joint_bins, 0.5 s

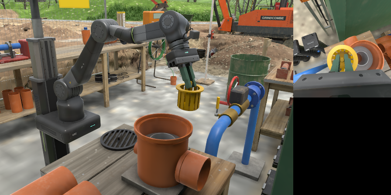R joints -6 49 28 -11 77 22, 816 -31 339, 46 -15 -88, -29 -96 1, 12. Torso joints 387. Base. Camera 1155 -741 577, -56 75 -35, 80 60 1

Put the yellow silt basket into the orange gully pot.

155 112 181 133 87 121 20 128 128 128 128
